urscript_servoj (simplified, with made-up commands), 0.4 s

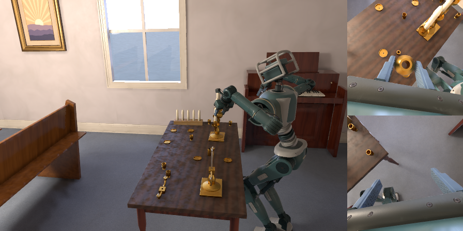R joints 74 109 -44 133 -76 87 29, 308 -397 281, 41 0 -91, 1 -100 0, 110. L joints 82 129 -46 125 -47 85 -22, 237 411 342, 49 -29 -82, -50 -86 1, 44. Torso joints 295. Base. Camera -607 1832 930, 61 -71 -34, -76 -64 -3
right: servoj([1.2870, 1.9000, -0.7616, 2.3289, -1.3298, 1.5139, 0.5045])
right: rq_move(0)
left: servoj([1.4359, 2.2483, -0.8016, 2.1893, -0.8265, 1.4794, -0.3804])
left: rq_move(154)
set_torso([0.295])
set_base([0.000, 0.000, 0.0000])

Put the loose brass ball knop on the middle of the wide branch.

right: servoj([1.2867, 1.9009, -0.7635, 2.3284, -1.3306, 1.5122, 0.5031])
left: servoj([1.4352, 2.2475, -0.7983, 2.1885, -0.8251, 1.4800, -0.3788])
left: rq_move(177)
set_base([-0.034, 0.059, 0.0000])
